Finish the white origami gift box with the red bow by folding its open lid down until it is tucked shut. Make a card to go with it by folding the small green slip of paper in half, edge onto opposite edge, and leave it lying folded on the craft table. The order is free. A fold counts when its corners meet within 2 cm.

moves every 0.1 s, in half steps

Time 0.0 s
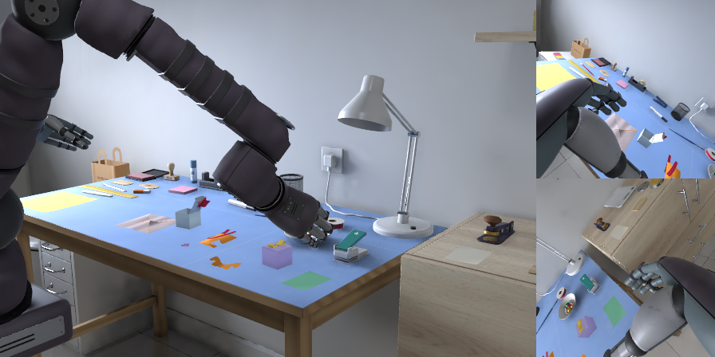C512 R503575520483541590593538501114t515476637i521609641m504609641r487610636l472611618e424483454 L378557628584551519523500403114t515524637i521391641m504391641r487390636l472389618e280479545

R497498500t500501500i500499500m500499500r500499500l500499500 L497498500
R500504510493494495500t500511502i500488500m500488500r500488500l501490503
R507516528483484488500
R511528550471470479500t500517502i500488500m500488500r500488500l500485501
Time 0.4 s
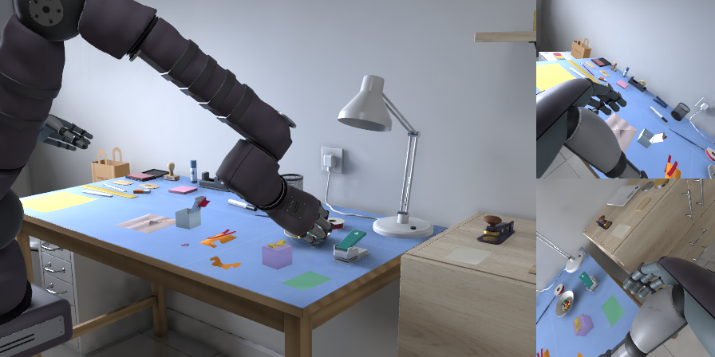C512 R504576522480546587594534503097t515486639i521598641m504599641r487599636l473601621e425483455 L378557628584551519523500403114t515524637i521391641m504391641r487390636l472389618e279479545

R515538565463462473500t500514500i500488500m500488500r500488500l500488500
R516544576458456469500t500512500i500488500m500488500r500488500l500490499
R517546580457454468500t500510500i500488500m500488500r500488500l500489500
R514548583456454466500t500511500i500488500m500488500r500488500l500488500 L499500498
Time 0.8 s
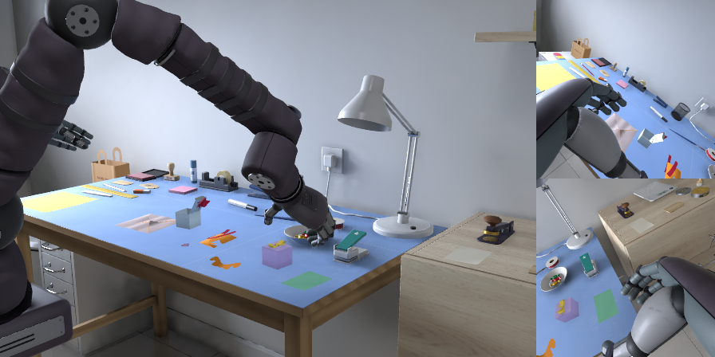C512 R506585533470568567595521521068t515501640i521584641m504584641r488585636l473586621e432486461 L378557628584551519523500403114t515524637i521391641m504391641r487390636l472389618e279479545

R512548584456454466500t500511500i500488500m500488500r500488500l500488500
R512550584454454464500t500502500i500499500m500500499r500494500l500496500
R512550584454454464500t500506500i500496499m500499499r500496500l500498500
R511554583454454464500t500498500i500497500m500496500r500498500l500499500
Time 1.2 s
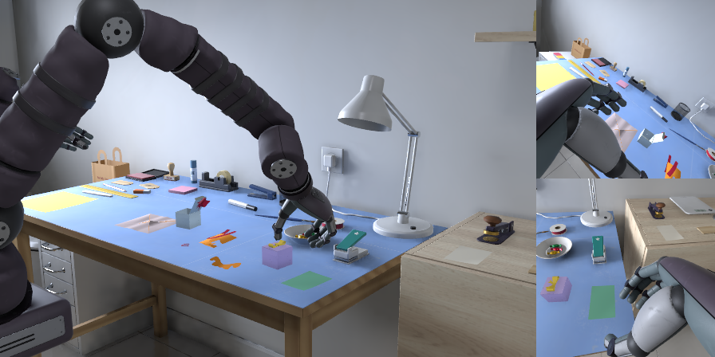C512 R509595545471588538590512542053t515510640i521576640m504579640r488576636l473578621e438490475 L378558628584551520523500403114t515524637i521391641m504391641r487390636l472389618e280479545

R510560584454452464500t500501500m500496501l500498500
R508564582456454466500t500501500m500496501
R506568579457456468500t500511499i500494499m500498499
R504564570462460471500t501523496i499488497m500494498
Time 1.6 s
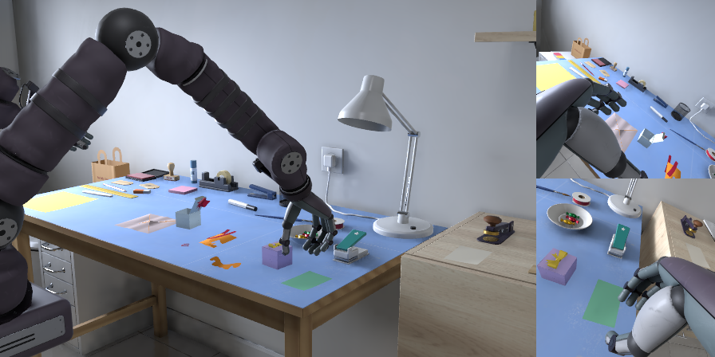C512 R511606557482598508578509562042t515515639i521570640m504573640r488574636l473576621e439495495 L378558628584551520523500403114t515524637i521391641m504391641r487390636l472389618e279479545

R504556560467466475500t500503499i500498499m500498499
R503540543477476480500t500492501i500505501m500501501
R501522524486486488500
hold
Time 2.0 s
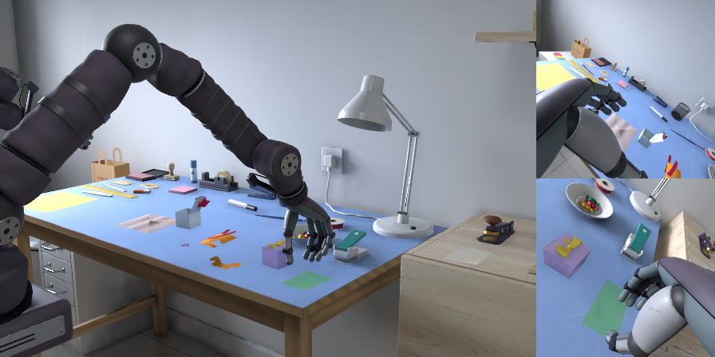C512 R512613564492599493570511571045t515512640i521572640m504573641r488574636l473576621e437501509 L378558628584551519523500403114t515524637i521391641m504391641r487390636l472389618e279479545

hold
R499500498
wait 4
R498498497
hold
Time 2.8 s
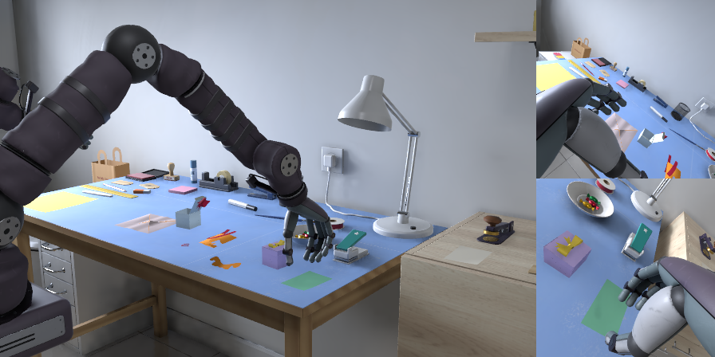C512 R512613564492599493570511571046t515512640i521572641m504573641r488574636l473576621e437501510 L378558628584551519523500403114t515524637i521391641m504391641r487390636l472389618e279479545

hold
hold
R496524498
R495548497
R493564495
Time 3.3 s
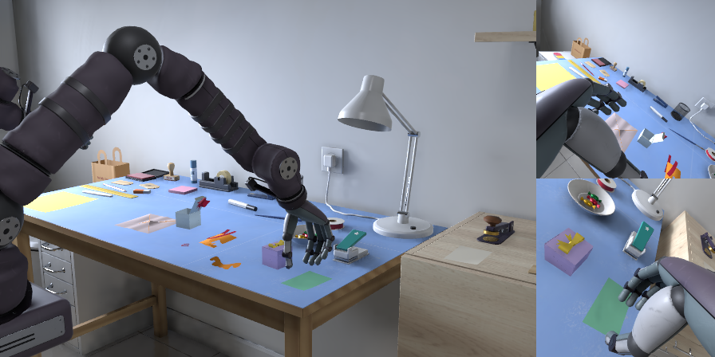C512 R511617563492599493570511571046t515512640i521572641m504573641r488574636l473576621e438502510 L378557628584551519523500403114t515524637i521391641m504391641r487390636l472389618e279479545

R496558495
R498542497
R499526498
R499514498
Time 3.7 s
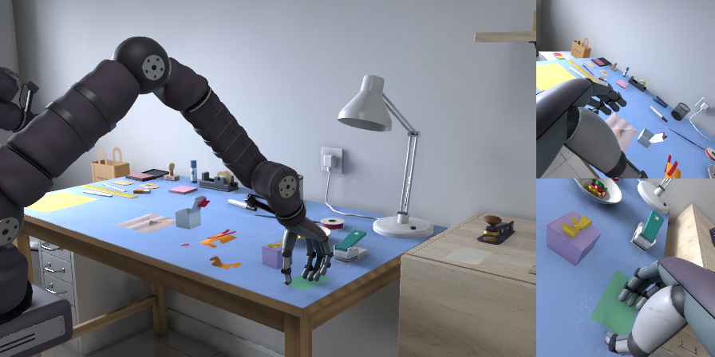C512 R511625563492599493570511571046t515512640i521572641m504573641r488574636l473576621e440506512 L378558628584551519523500403114t515524637i521391641m504391641r487390636l472389618e279479545

hold
hold
R493502491i500501500
R485502481
